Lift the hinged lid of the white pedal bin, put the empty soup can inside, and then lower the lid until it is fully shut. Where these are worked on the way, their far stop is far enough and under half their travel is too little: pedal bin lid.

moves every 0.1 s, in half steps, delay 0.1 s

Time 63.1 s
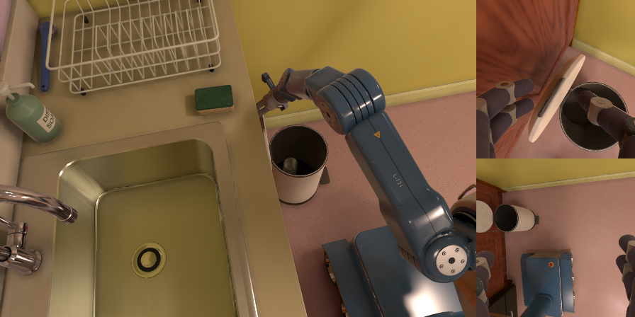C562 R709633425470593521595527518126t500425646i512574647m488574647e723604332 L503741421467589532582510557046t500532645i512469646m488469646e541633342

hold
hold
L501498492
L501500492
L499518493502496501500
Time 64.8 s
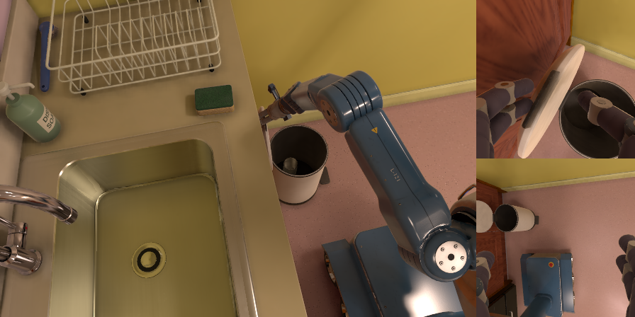C562 R709633425470593521595526518126t500425646i512574647m488574647e723604332 L510755423466587535586514549046t500532645i512469646m488468646e546641349

L552508497496520505500
L553510495493520506500m500501500
L553514495493520506500
L556518497494522508500
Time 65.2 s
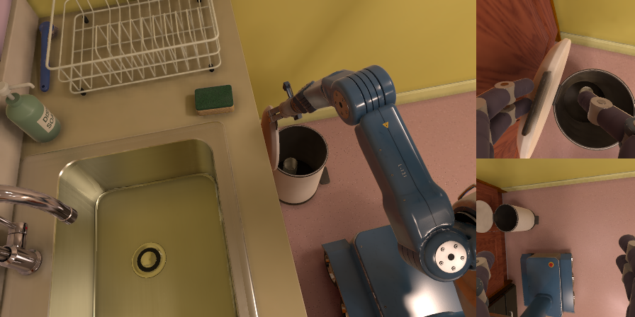C562 R709633425470593521595526518126t500425646i512574647m488574647e723604332 L521757425468588536592519534046t500532645i512469646m488468646e553641352

L560522498494524508500
L566528499493528510500
L570534501492530512500m500501500
L571542499492530514500
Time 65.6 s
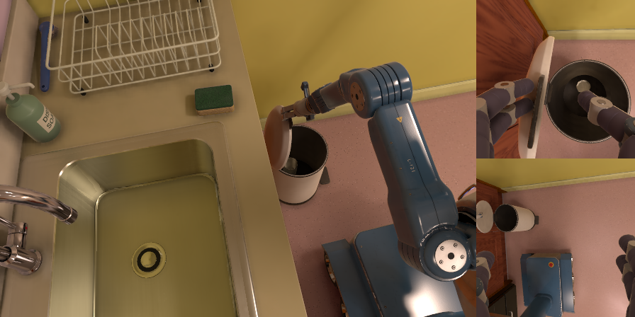C562 R709633425470593521595526518126t500425646i512574647m488574647e723604332 L534763427469587537595528514046t500532645i512469646m488469646e564644357

L568546500492530514500
L565550501492530514500
L564554500493530516500
L559556500494530517500
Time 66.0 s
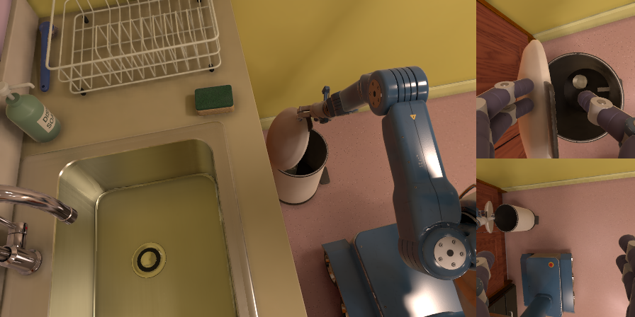C562 R709633425470593521595526518126t500425646i512574647m488574647e723604332 L548774430467586538592539491046t500532645i512469646m488469646e575653361

L555558500495528520500
L551560499497528521500
L547562497498528523500
L542564499500526524500
